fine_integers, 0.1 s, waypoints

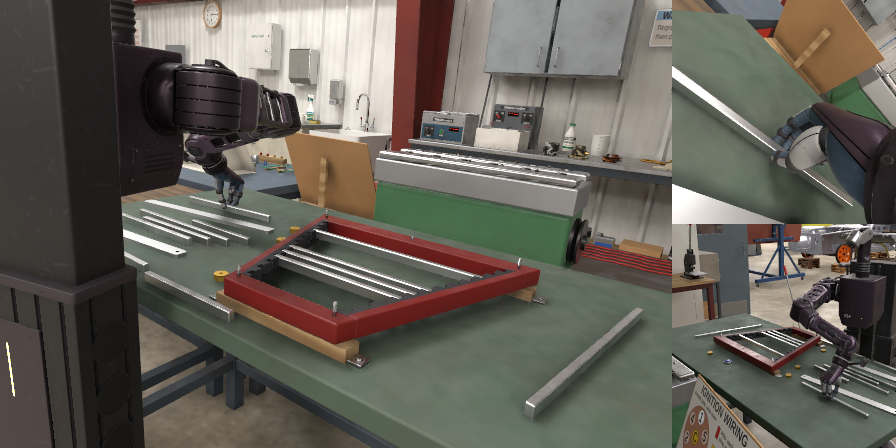R 527 110 22, 0 0 -100, 96 -27 0, 7, tips 13 29 104, 21 48 106, 5 49 105, -8 34 52, -17 33 47. Base. Camera -539 -609 335, 90 33 -27, 36 -93 7
52677,11029,2235,25002,19014,-12,730,1258,2891,10421,2074,4836,10554,473,4927,10483,-835,3385,5202,-1735,3325,4699,0,0,0

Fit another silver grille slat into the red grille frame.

52636,10959,4285,24999,19015,-9,0,1468,4332,9857,1872,4064,10285,440,4346,10203,-835,3385,5002,-1686,3322,4663,40,59,1
